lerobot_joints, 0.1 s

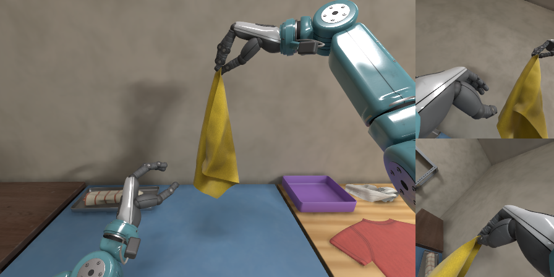R joints 115 7 -30 36 95 -68 -38, 675 -27 1313, 29 65 -71, 30 64 71, 0, tips 12 39 125, 18 47 124, 3 48 125. L joints 56 41 -60 114 125 47 -19, 613 99 1062, 69 -72 5, -57 -59 -57, 41, tips 15 -19 125, 21 -75 126, 4 -75 125. Torso joints 219. Base. Head 0 20. Camera 199 0 1313, 94 0 -34, 0 -100 0
{"right_j1.pos": 114.5, "right_j2.pos": 7.4, "right_j3.pos": -30.5, "right_j4.pos": 35.6, "right_j5.pos": 95.1, "right_j6.pos": -68.1, "right_j7.pos": -37.6, "right_grip.pos": 0, "right_thumb_x.pos": 12.1, "right_thumb_y.pos": 39.2, "right_thumb_z.pos": 125.1, "right_index_x.pos": 18.0, "right_index_y.pos": 47.4, "right_index_z.pos": 124.4, "right_middle_x.pos": 3.1, "right_middle_y.pos": 47.9, "right_middle_z.pos": 125.3, "left_j1.pos": 55.8, "left_j2.pos": 40.6, "left_j3.pos": -60.5, "left_j4.pos": 114.3, "left_j5.pos": 125.4, "left_j6.pos": 47.5, "left_j7.pos": -19.4, "left_grip.pos": 42, "left_thumb_x.pos": 15.0, "left_thumb_y.pos": -19.2, "left_thumb_z.pos": 124.6, "left_index_x.pos": 20.9, "left_index_y.pos": -74.5, "left_index_z.pos": 125.9, "left_middle_x.pos": 4.1, "left_middle_y.pos": -75.0, "left_middle_z.pos": 125.4, "t1.pos": 218.6, "forward.pos": 0.0, "left.pos": 0.0, "turn_left.pos": 0.0, "pan.pos": 0.1, "tilt.pos": 20.2}

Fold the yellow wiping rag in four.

{"right_j1.pos": 114.5, "right_j2.pos": 7.3, "right_j3.pos": -30.5, "right_j4.pos": 35.6, "right_j5.pos": 95.1, "right_j6.pos": -68.1, "right_j7.pos": -37.6, "right_grip.pos": 0, "right_thumb_x.pos": 17.1, "right_thumb_y.pos": 59.6, "right_thumb_z.pos": 117.7, "right_index_x.pos": 19.2, "right_index_y.pos": 37.1, "right_index_z.pos": 120.1, "right_middle_x.pos": 4.1, "right_middle_y.pos": 42.8, "right_middle_z.pos": 122.5, "left_j1.pos": 54.4, "left_j2.pos": 39.4, "left_j3.pos": -59.7, "left_j4.pos": 108.2, "left_j5.pos": 107.9, "left_j6.pos": 42.6, "left_j7.pos": -7.2, "left_grip.pos": 46, "left_thumb_x.pos": 15.0, "left_thumb_y.pos": -17.2, "left_thumb_z.pos": 124.6, "left_index_x.pos": 20.9, "left_index_y.pos": -76.0, "left_index_z.pos": 125.9, "left_middle_x.pos": 4.1, "left_middle_y.pos": -76.6, "left_middle_z.pos": 125.4, "t1.pos": 218.6, "forward.pos": 0.0, "left.pos": 0.2, "turn_left.pos": 0.0, "pan.pos": 0.1, "tilt.pos": 20.2}
